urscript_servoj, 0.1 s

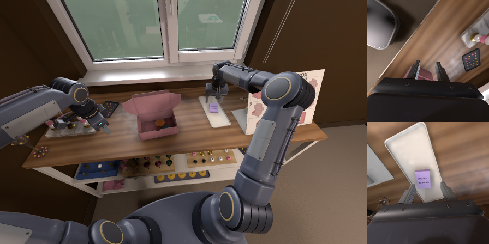R joints 17 37 16 71 -35 65 23, 592 -335 89, 16 -5 -99, 28 96 0, 66. L joints 34 21 54 98 -42 71 -29, 470 221 162, 18 0 -98, 85 51 15, 40. Torso joints 374. Base. Head -14 50. Camera 47 -19 623, 62 -15 -77, -24 -97 0
servoj([0.2949, 0.6479, 0.2779, 1.2417, -0.6107, 1.1272, 0.3996]) # right
rq_move(102) # right
servoj([0.5893, 0.3686, 0.9481, 1.7052, -0.7299, 1.2360, -0.4994]) # left
rq_move(162) # left
set_torso([0.374])
set_base([0.000, 0.000, 0.0000])
set_head([-0.2428, 0.8740])

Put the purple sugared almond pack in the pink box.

servoj([0.3213, 0.6963, 0.2603, 1.2005, -0.6140, 1.0944, 0.3876]) # right
set_base([0.000, 0.000, 0.0002])
